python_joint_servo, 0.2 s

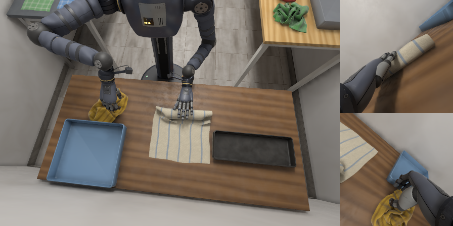R joints 93 49 -94 120 -122 80 -102, 516 -165 142, -5 0 -100, 100 -6 -5, 36, tips 15 21 125, 21 72 125, 4 73 125, -12 73 122, -27 75 109. L joints -10 19 -20 123 -20 -42 34, 494 155 -11, 55 -4 -84, -83 7 -55, 29, tips 55 -104 75, 27 -143 97, 4 -154 102, -18 -143 101, -40 -123 85. Torso joints 693. Base. Camera 815 125 877, -32 -4 -95, -4 100 -3
right.servo_j([1.622, 0.853, -1.634, 2.092, -2.133, 1.391, -1.775])
right.gripper.move(0.036)
right.move_thumb(0.015, 0.021, 0.125)
right.move_index(0.021, 0.072, 0.125)
right.move_middle(0.004, 0.073, 0.125)
right.move_ring(-0.012, 0.073, 0.122)
right.move_little(-0.027, 0.075, 0.109)
left.servo_j([-0.183, 0.324, -0.355, 2.143, -0.342, -0.733, 0.592])
left.gripper.move(0.029)
left.move_thumb(0.055, -0.104, 0.075)
left.move_index(0.027, -0.143, 0.097)
left.move_middle(0.004, -0.154, 0.102)
left.move_ring(-0.018, -0.143, 0.101)
left.move_little(-0.040, -0.123, 0.085)
torso.move(0.693)
base.move(0.000, 0.000, 0.000)

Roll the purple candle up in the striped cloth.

right.servo_j([1.622, 0.853, -1.633, 2.092, -2.132, 1.391, -1.775])
right.move_thumb(0.015, 0.022, 0.124)
right.move_index(0.021, 0.073, 0.125)
right.move_middle(0.004, 0.072, 0.125)
left.servo_j([-0.049, 0.308, -0.370, 2.041, -0.283, -0.754, 0.570])
left.move_middle(0.004, -0.153, 0.102)
left.move_ring(-0.017, -0.143, 0.099)
